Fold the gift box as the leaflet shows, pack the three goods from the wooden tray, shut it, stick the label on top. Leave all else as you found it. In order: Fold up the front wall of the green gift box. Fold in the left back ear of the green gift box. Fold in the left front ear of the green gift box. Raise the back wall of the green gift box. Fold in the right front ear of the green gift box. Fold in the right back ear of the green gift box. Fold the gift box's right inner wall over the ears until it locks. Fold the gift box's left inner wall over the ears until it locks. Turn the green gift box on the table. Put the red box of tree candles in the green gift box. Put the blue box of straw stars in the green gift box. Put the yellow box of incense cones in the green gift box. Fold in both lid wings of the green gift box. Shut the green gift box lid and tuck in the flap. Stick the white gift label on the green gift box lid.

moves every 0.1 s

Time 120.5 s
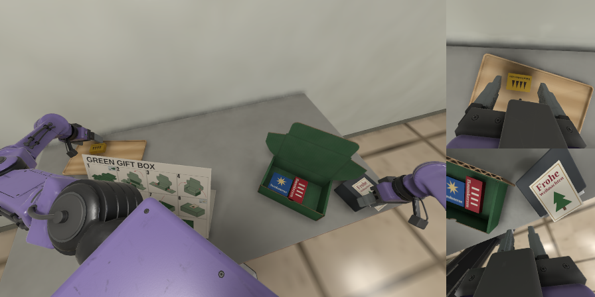C555 R623651299488599507599512502032e624588212 L348668379495591540599500514079e387586289 E535554

L500509501500499500497e502507503
L501524502500499500496e506514510
L501534503e511519514
L500535503e512520517
L500526502e511516510
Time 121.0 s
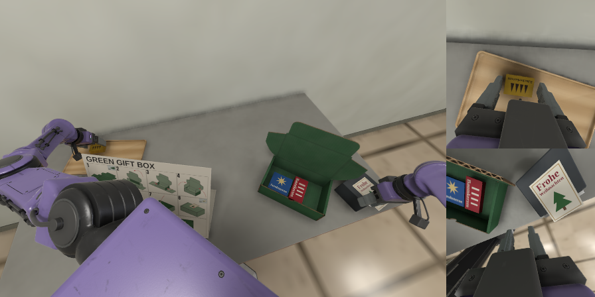C555 R623651299488599507599512502032e624588212 L348677380494591540599500515075e389591293 E535554

L500514500e506509505
hold
hold
L500500499500499500497
L500501500500499500496
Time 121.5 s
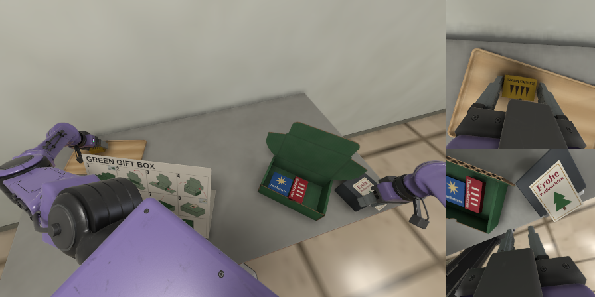C554 R623651299488599507599512502032e624588212 L348681380494591540599500515073e391593295 E535554

hold
L500500500500500500497
L500499500
L500499500500500500497
hold
